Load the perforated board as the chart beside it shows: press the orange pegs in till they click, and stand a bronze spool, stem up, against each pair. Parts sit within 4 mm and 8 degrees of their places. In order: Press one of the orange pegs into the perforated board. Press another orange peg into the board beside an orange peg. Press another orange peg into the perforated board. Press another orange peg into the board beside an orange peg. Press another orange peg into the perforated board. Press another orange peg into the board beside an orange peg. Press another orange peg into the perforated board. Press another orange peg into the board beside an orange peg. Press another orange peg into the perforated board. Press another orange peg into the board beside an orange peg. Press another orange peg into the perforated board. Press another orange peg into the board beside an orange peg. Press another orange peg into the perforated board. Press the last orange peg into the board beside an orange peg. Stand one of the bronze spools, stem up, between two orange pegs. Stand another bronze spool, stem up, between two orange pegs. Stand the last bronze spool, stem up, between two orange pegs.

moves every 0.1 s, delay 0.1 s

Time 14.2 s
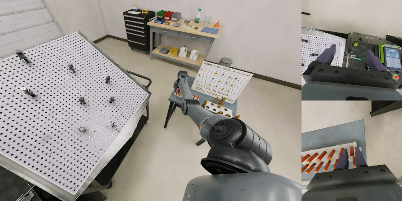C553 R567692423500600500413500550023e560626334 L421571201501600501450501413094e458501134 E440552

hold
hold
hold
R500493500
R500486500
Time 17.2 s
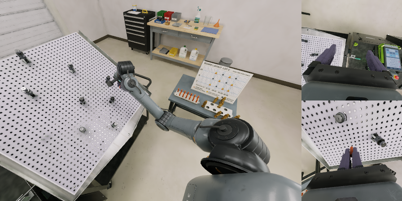C553 R444620368461586533425450543010e520632314 L421571201501600501450501413094e458501134 E440552

R456490455498499503500
R457491454498499502500
R458491454498499502500
R459492453498498502500
R459493453
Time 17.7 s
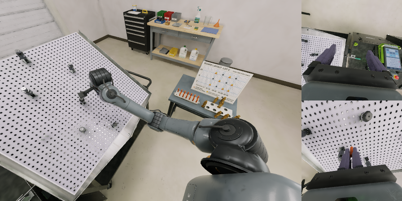C553 R420615343457585529426448543010e508626309 L421571201501600501450501413094e458501134 E440552

R458493453499498501500
R458493454498498500500
R460496458499498500500
R463499464500497500500
R468506474
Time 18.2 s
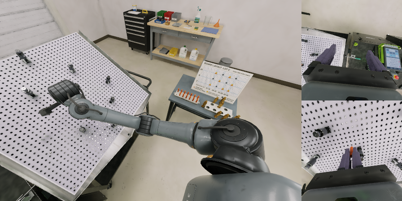C553 R396612317456586526424449541010e493617298 L421571201501600500450501413094e458501134 E440552

R472512484500498501500
R478518494
R484521501
R490517505
R494511504
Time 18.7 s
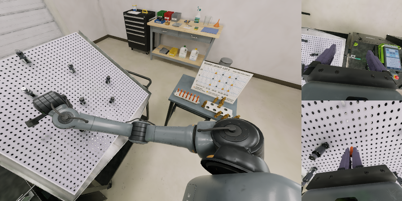C553 R387621315455586525424448540010e489615290 L421571201501600501450501413094e458501134 E440552

R498506503
R500502501
hold
hold
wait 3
R497505500
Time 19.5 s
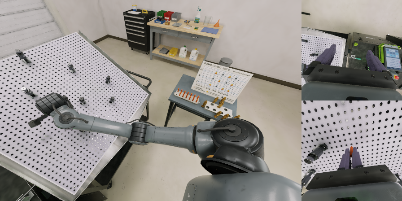C553 R386622316455586525424448540010e489615290 L421571201501600501450501413094e458501134 E440552

R494509500
R494508500
R496506501
R497506502
R497508503
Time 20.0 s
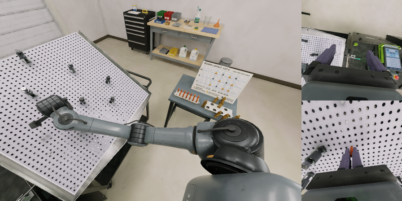C553 R384626316455586525424448540010e488615288 L421571201501600501450501413094e458501134 E440552

R495509503
R495510503
R497506502500500500500
R500500500
hold
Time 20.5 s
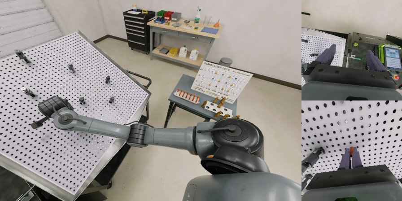C553 R383628317455586525424449540010e488615287 L421571201501600501450501413094e458501134 E440552

hold
R500500500500500500514
hold
hold
hold
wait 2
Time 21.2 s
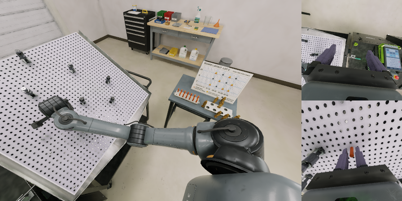C553 R383628317455586525424449540024e488615287 L421571201501600501450501413094e458501134 E440552

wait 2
R503493498
R507486496
R510481497
R513477499499500500500
R517472508498499501500
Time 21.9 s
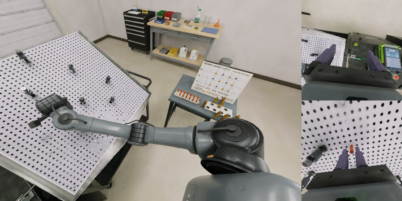C553 R386622315455586525424448540024e489615290 L421571201501600501450501413094e458501134 E440552

R521469519498499502500
R526472533498500502500
R530477543498500502500
R533486549498500501500
R535494550498500499500
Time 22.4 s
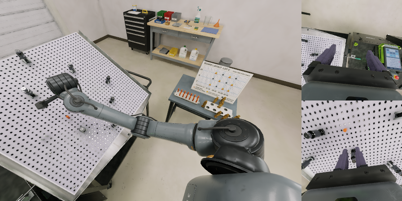C553 R400607331451585521426447541024e493616300 L421571201501600501450501413094e458501134 E440552

R536501550
R537507550499501498500
R539512549499501497500
R539515547499501497500
R540518545499502496500
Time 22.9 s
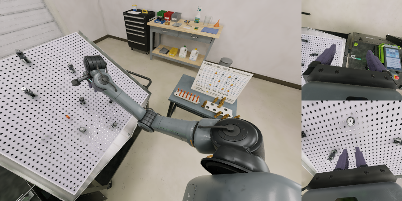C553 R420610359454587519424451543024e501619309 L421571201501600501450501413094e458501134 E440552

R542521543500501495500
R543522541500501495500
R544524539499501495500
R545525537499501495500
R546527535499501495500
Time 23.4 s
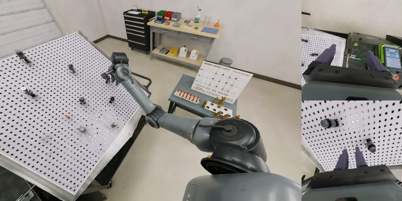C553 R444622382462591519421458545024e512624316 L421571201501600501450501413094e458501134 E440552

R547527532498501494500
R548527530498501494500
R549528529499501494500
R550528527499501494500
R551528524498501494500
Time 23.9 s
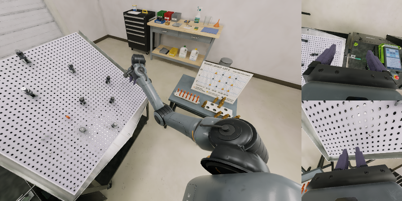C553 R470637400473595517418468548024e523628321 L421571201501600501450501413094e458501134 E440552

R553527522498501495500
R554527520498500495500
R554527518497500494500
R555526517497500494500
R556526515498500494500
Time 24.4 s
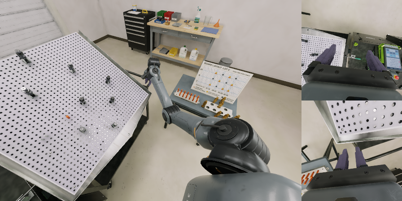C553 R500653411483598512416479549024e535630325 L421571201501600501450501413094e458501134 E440552

R557526512498500495500
R557524510497500495500
R558523509497500495500
R559522508497500495500
R560522505497500496500
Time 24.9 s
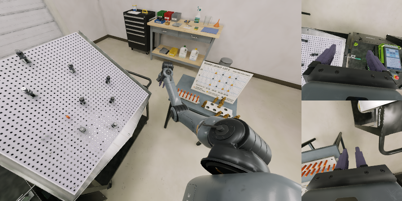C553 R535667418493600506414491550024e548631327 L421571201501600501450501413094e458501134 E440552

R559521503497500496500
R557519502498500496500
R554517500498500497500
R547515499498500497500
R538512499
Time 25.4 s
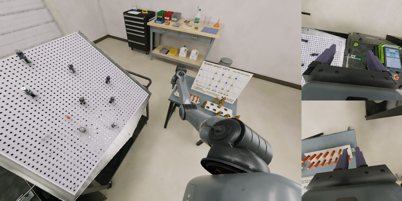C553 R563677419498600501413498550024e561631329 L421571201501600501450501413094e458501134 E440552

R528509498499500499500
R520507498499500499500
R511508499
R503508500
R500505500
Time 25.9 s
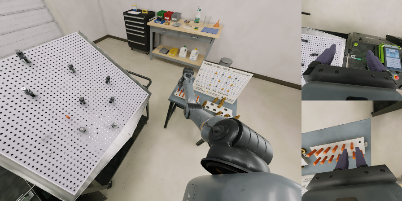C553 R575682419500600500413500550024e564630329 L421571201501600501450501413094e458501134 E440552

hold
R500500500
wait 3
R499500501
hold
R500500500
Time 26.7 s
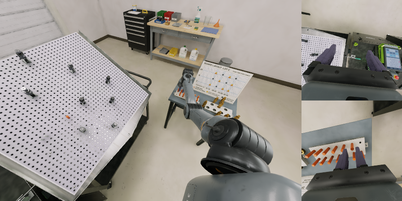C553 R575683419500600500413500550024e564630329 L421571201501600501450501413094e458501134 E440552

hold
hold
hold
R500508500
R500516499
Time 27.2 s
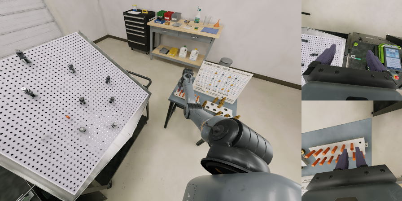C553 R575684419500600500413500550024e564630329 L421571201501600501450501413094e458501134 E440552

R500520499
R500518500500500500476
R500512500
R500506500
R500503500
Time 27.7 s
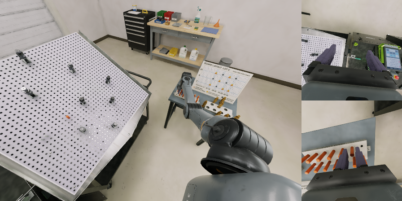C553 R575692419500600500413500550022e564630329 L421571201501600501450501413094e458501134 E440552

hold
hold
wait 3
R500494500
R499487500
R495487499
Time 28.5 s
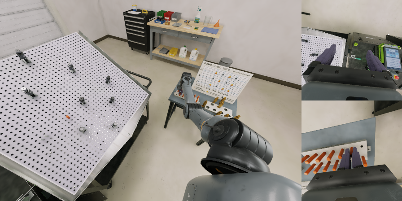C553 R575690419500600500413500550010e564630329 L421571201501600501450501413094e458501134 E440552

R489489499501499501500
R477488498501499503500
R465484498502499504500
R454479497503499504500
R446475495504499504500
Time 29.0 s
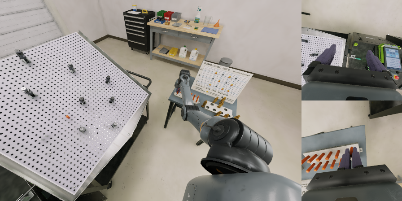C553 R562682418496600503413495549010e557634326 L421571201501600501450501413094e458501134 E440552

R443472494504499505500
R443470493505500505500
R444469493505500505500
R445469490505500505500
R445468489506500505500
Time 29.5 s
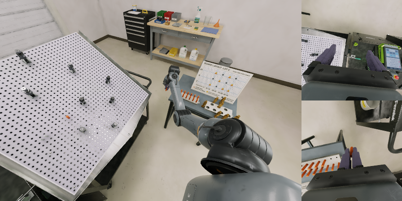C553 R531666414487598512413483547010e546637320 L421571201501600500450501413094e458501134 E440552

R445467487506500506500
R446468485505500506500e477501491
R447468483505500506500
R447469481505500506500
R447469479504500506500
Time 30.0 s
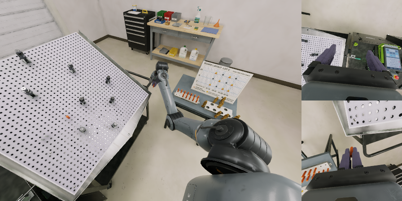C553 R501648405477595523416469545010e535638315 L421571201501600501450501413094e458501134 E440552

R448469476504499506500
R448471474504499506500
R449472472503500506500
R450473470502500507500
R450475467502499507500
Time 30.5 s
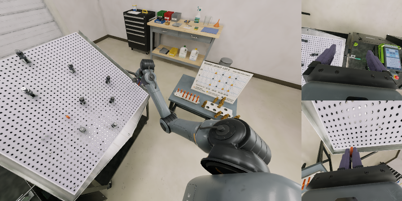C553 R473631390467590529420457542010e526636312 L421571201501600501450501413094e458501134 E440552

R451476464501499506500
R452478462500499505500
R454479461500499505500
R455482458500499505500
R455483456499499505500
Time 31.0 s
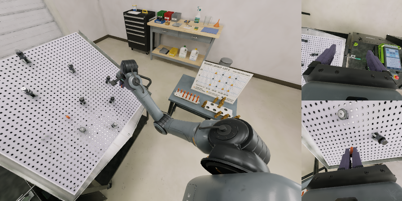C553 R446619369457585530424448540010e517633309 L421571201501600501450501413094e458501134 E440552

R457485455499499504500
R458487453498499503500
R459489451498499502500
R460490450498499502500
R461492450498499501500
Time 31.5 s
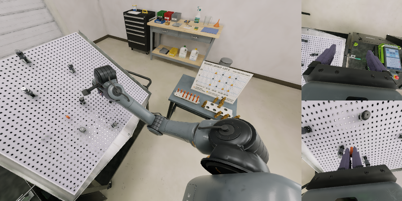C553 R423612343452584527427445540010e507628305 L421571201501600501450501413094e458501134 E440552

R461493450498499500500
R460495451499499499500
R460497452499499499500
R462502460499499499500
R464507470499499499500
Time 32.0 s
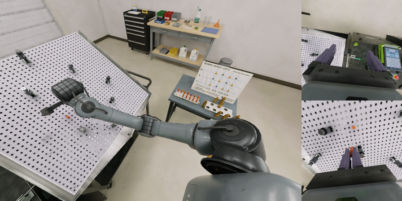C553 R401609316453585525426447541010e494619297 L421571201501600500450501413094e458501134 E440552

R467515482500500499500
R470521492500500499500
R477525500
R484525505
R490520506
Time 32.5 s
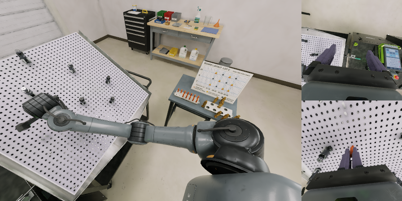C553 R385619309455586524424449541010e488614288 L421571201501600501450501413094e458501134 E440552

R494513505
hold
R500502501
hold
R500500500
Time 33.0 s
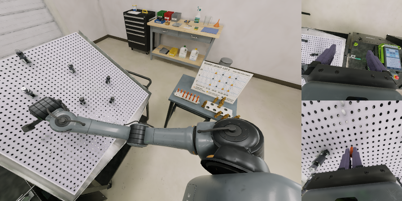C553 R383624311455586524425449541010e488615287 L421571201501600501450501413094e458501134 E440552

hold
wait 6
R497504501
R495508502
R495510502
R495509503
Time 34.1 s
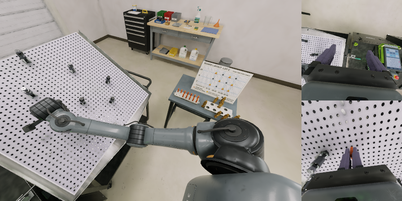C553 R381626311455586524425449541010e487614286 L421571201501600501450501413094e458501134 E440552

R495509503
R495510503
R497506502
R500501500
R500500500
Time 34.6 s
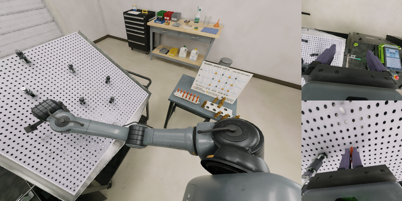C553 R380628312455586524424449541010e487614286 L421571201501600501450501413094e458501134 E440552

R500500500
hold
hold
R500500500500500500514
hold
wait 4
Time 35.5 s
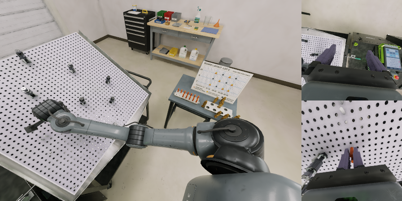C553 R380628312455586524425449541024e487614286 L421571201501600501450501413094e458501134 E440552

hold
hold
R503494499
R506488497
R507485497
R507485498500499500500
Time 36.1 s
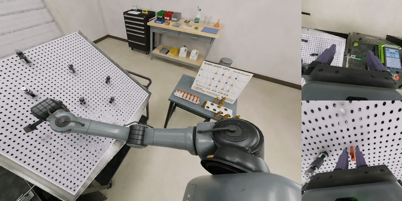C553 R382625311455586524424449541024e487614287 L421571201501600501450501413094e458501134 E440552

R508481504499499501500
R510476511498499502500
R515472522498498502500
R521471532498497502500
R528475542
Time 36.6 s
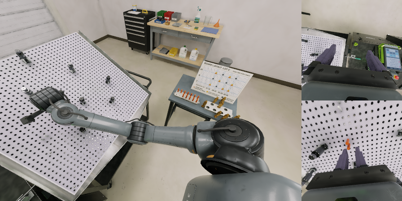C553 R390610320451585520425447540024e489614292 L421571201501600501450501413094e458501134 E440552

R532482547499499501500
R535491549499499500500
R537499550499499499500
R538505550499500498500
R539509548500501498500
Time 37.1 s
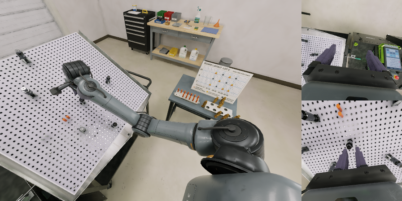C553 R407606344451585518424448539024e495617302 L421571201501600501450501413094e458501134 E440552

R540513546500501497500
R542516545500502496500
R543519543500502496500
R544521541500501496500
R545522539500502496500
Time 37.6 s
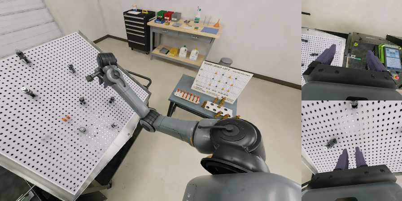C553 R430614369456588518422453541024e505622310 L421571201501600501450501413094e458501134 E440552

R546523537500502495500
R547524535500502495500
R548524534499502495500
R549525532499501495500
R551525530499501494500
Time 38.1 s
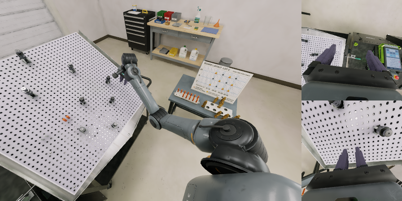C553 R459629391465592519419461544024e516627316 L421571201501600501450501413094e458501134 E440552

R552525527500502494500
R553525526500502494500
R554525523499501494500
R555524522498501494500
R556523520498501494500
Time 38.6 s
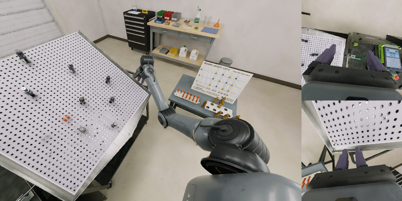C553 R488643406476596517417471547024e529631321 L421571201501600501450501413094e458501134 E440552

R557523518499501494500
R557522515499501494500
R558522513498501494500
R559521512497501494500
R560520510497501495500
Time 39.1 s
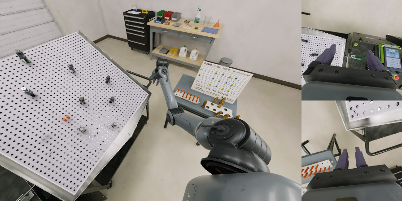C553 R517654413486598515415480549024e542634324 L421571201501600501450501413094e458501134 E440552

R560519508498501495500
R560520505497500495500
R561519503497500495500
R561518502497500495500
R560519499496500496500
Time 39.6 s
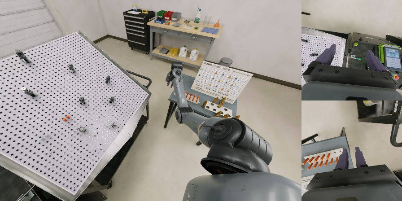C553 R551665417495599509414491550024e556634325 L421571201501600501450501413094e458501134 E440552

R558519497496500497500
R552520495496500497500
R543521494496500498500
R530521495497500499500
R519521497498499499500
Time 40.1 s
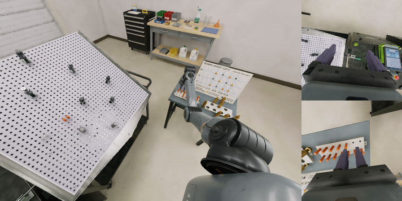C553 R579676415499600501413499550024e567633326 L421571201501600501450501413094e458501134 E440552

R509518498
R502512499
R500506500
hold
hold
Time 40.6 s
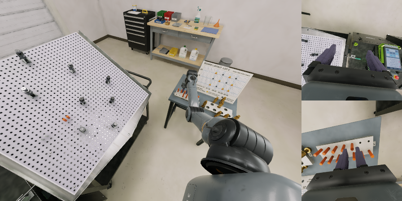C553 R582683414500600500413500549024e567634325 L421571201501600501450501413094e458501134 E440552

hold
hold
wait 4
R499508500
R499517500
R499520500
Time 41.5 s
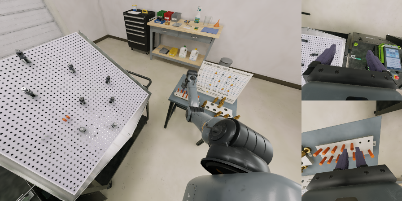C553 R582686415500600500413500549024e567634325 L421571201501600501450501413094e458501134 E440552

R500518500500500500476
R500512500
R500506500
R500503500
R500501500
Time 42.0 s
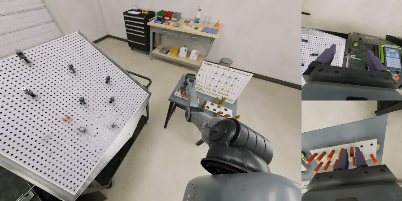C553 R582692415500600500413500549012e567634325 L421571201501600501450501413094e458501134 E440552

hold
hold
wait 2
R500494500
R499488500
R495487500500500501500
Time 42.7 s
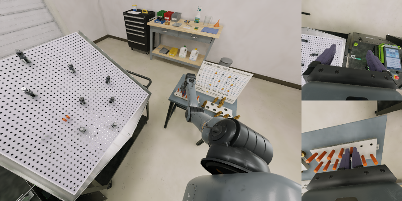C553 R582690415500600500413500549010e567634325 L421571201501600501450501413094e458501134 E440552

R489490500
R476490500501500503500
R464489500502499504500
R453485500503498505500
R445480499504499506500
